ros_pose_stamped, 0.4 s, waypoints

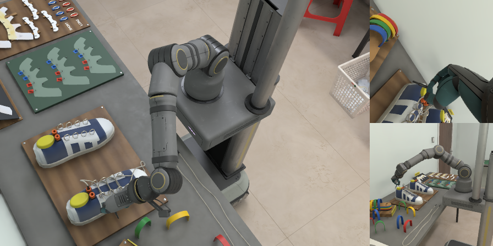R 548 241 991, 7 -40 -92, 98 -13 13, 0, tips 14 33 91, 16 41 91, 6 38 53. Base. Camera 720 670 2103, -37 -41 -83, -82 56 9
pose: {position: {x: 0.5476, y: 0.2410, z: 0.9907}, orientation: {x: 0.743, y: 0.637, z: -0.107, w: 0.176}}
gripper: {position: 0.0000}
thumb: {thumb_x: 0.0144, thumb_y: 0.0327, thumb_z: 0.0906}
index: {index_x: 0.0163, index_y: 0.0413, index_z: 0.0909}
middle: {middle_x: 0.0056, middle_y: 0.0377, middle_z: 0.0528}
base: {forward: 0.0000, left: 0.0000, turn_left: 0.000}

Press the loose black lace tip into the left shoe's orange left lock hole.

pose: {position: {x: 0.5567, y: 0.1744, z: 0.9957}, orientation: {x: 0.648, y: 0.592, z: -0.351, w: 0.327}}
gripper: {position: 0.0003}
thumb: {thumb_x: 0.0185, thumb_y: 0.0562, thumb_z: 0.0739}
index: {index_x: 0.0214, index_y: 0.0224, index_z: 0.0742}
middle: {middle_x: 0.0056, middle_y: 0.0377, middle_z: 0.0527}
base: {forward: 0.0000, left: 0.0005, turn_left: 0.000}
